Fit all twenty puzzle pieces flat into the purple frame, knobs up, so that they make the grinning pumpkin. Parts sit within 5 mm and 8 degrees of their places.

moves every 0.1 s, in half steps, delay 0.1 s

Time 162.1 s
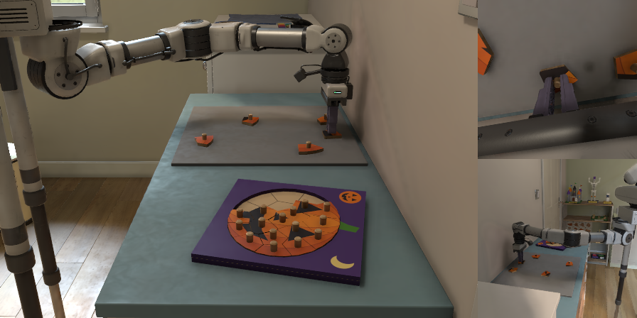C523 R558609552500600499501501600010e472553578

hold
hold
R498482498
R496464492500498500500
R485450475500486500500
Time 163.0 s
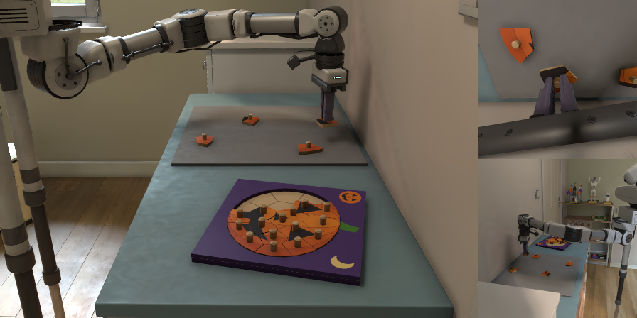C523 R552597540501600499476501597009e470546579

R446492402498434502500
R446498402498434502500
R446500404498434500500
R446502404498432500500
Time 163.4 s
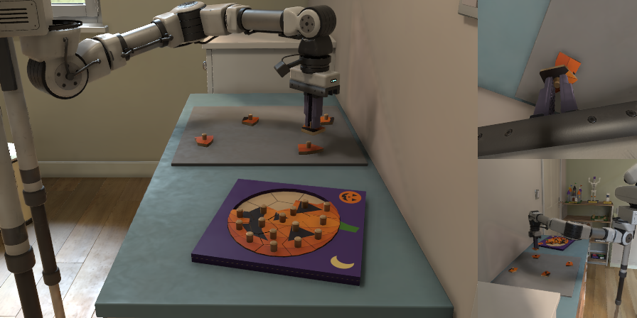C523 R540595520500600500434500575009e470542578

R446502404500432500500
R446500402500434500500
R446500404500434500500
R446500404498432500500
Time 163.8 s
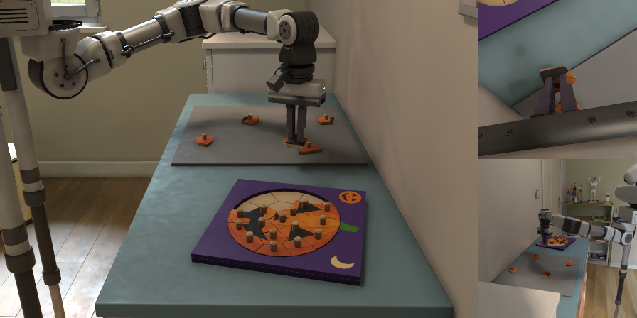C523 R529595499501600500406501535009e473538572

R446500402498432500500
R446500404498434500500
R446500404498434500500e522488443
R446506404500434500500e528506439
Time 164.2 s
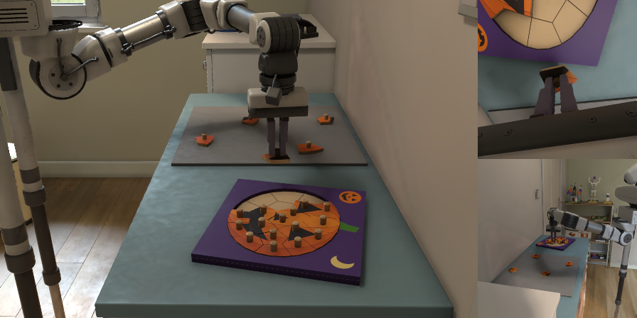C523 R517595479500600500401500487009e477533561

R448512406500434500500e525506435
R455522418500440500500
R461526432498450500500
R472530451498466500500
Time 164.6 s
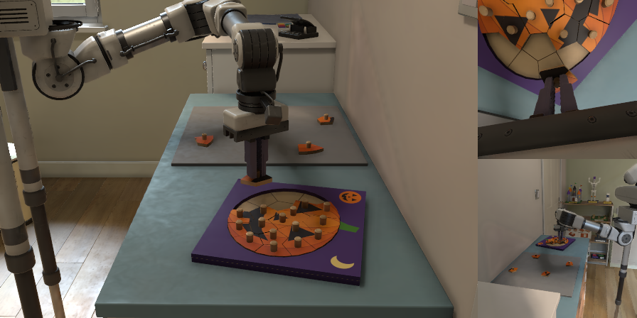C523 R506598460500600501417501445009e482533548

R483532469498478500500
R493526484
R498516494
hold
